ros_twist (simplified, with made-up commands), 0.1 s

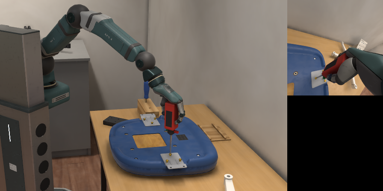R 38 -691 223, 1 -2 -100, -7 -100 2, 36, tips 15 22 124, 21 72 125, 4 73 125. Base. Camera -1139 -1266 787, 81 48 -34, 52 -85 3

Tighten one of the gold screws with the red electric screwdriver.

twist: {linear: {x: -0.006, y: 0.002, z: 0.009}, angular: {x: 0.00, y: -0.01, z: -0.03}}
gripper: {position: 0.021}
thumb: {thumb_x: 0.000, thumb_y: 0.000, thumb_z: 0.000}
index: {index_x: 0.000, index_y: 0.000, index_z: 0.000}
middle: {middle_x: 0.000, middle_y: 0.000, middle_z: 0.000}
cmd_vel: {linear: {x: 0.000, y: 0.000}, angular: {z: 0.00}}
